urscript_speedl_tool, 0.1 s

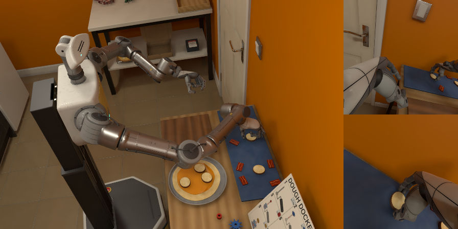R 252 1304 1122, 0 100 -1, 100 0 0, 52, tips 13 17 134, 26 85 136, 7 84 136, -11 44 71. L 6 1197 1380, 32 64 -69, -91 0 -42, 17, tips 16 -27 123, 18 -74 124, 7 -47 80, -11 -43 71. Base. Camera 1330, -8 70 71, 99 12 0

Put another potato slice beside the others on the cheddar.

speedl(in_tool([0.000, 0.000, 0.000, 0.00, 0.00, 0.00]), a=5) # right
rq_move(175) # right
set_thumb([0.000, 0.000, 0.000]) # right
set_index([0.000, 0.000, 0.000]) # right
set_middle([0.000, 0.025, 0.001]) # right
set_ring([0.000, 0.000, 0.000]) # right
speedl(in_tool([0.000, 0.000, 0.000, 0.00, 0.00, 0.00]), a=5) # left
rq_move(213) # left
set_thumb([0.000, 0.000, 0.000]) # left
set_index([0.000, 0.000, 0.000]) # left
set_middle([0.000, 0.000, 0.000]) # left
set_ring([0.000, 0.000, 0.000]) # left
set_base([0.000, 0.000, 0.00])
